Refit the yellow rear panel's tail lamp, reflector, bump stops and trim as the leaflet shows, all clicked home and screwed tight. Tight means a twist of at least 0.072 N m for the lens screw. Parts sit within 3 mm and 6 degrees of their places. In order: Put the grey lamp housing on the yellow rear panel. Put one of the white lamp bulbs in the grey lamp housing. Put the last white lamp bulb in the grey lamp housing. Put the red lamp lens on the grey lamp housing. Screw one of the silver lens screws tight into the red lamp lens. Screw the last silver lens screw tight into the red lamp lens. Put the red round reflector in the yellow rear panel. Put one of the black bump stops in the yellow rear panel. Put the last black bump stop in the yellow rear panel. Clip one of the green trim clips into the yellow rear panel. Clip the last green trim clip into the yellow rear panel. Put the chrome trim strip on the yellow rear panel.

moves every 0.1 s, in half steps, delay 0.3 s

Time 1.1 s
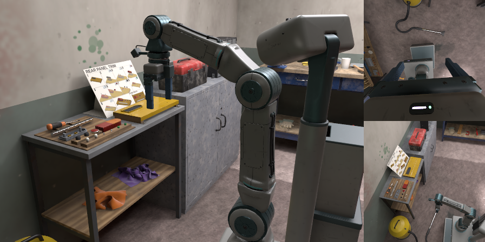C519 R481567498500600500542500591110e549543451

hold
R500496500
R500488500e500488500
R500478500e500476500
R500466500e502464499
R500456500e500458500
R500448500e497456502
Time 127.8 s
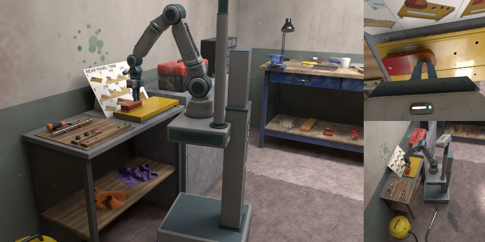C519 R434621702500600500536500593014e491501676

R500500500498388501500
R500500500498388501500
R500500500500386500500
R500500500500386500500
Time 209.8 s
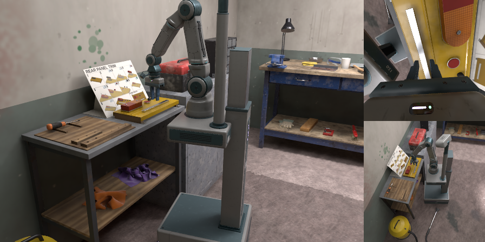C519 R460617704500600500428500570028e514495671

R481420512500580500500
R481420512499580498500
R481422512499580498500
R483426511500576500500
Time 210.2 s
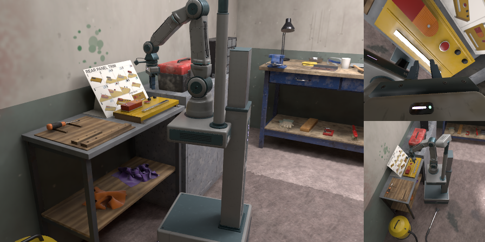C519 R456599706499600500478500598028e522494667

R485438510500564500500
R489456506500546500500
R494476505500526500500
R498490501500510500500
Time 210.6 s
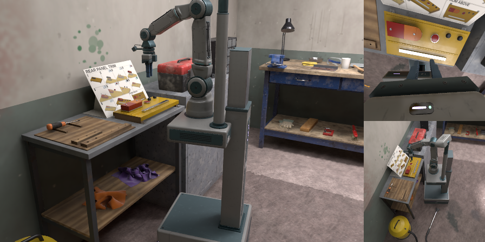C519 R452583709500600500534500594028e524494666

hold
hold
hold
hold
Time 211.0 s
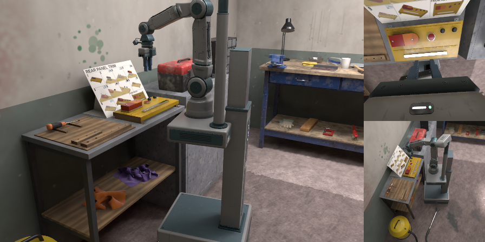C519 R451578709500600500550500587028e524494666

hold
hold
hold
hold
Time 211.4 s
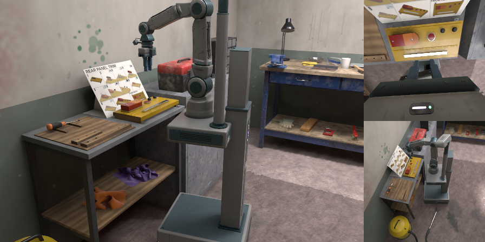C519 R451579709500600500549500587028e524494666

hold
hold
hold
hold
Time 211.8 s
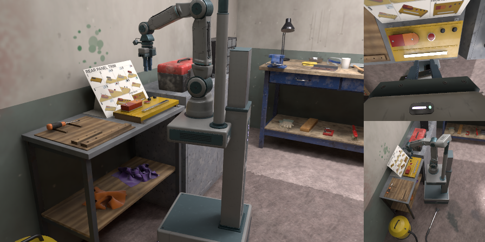C519 R451579709500600500549500587028e524494666

done
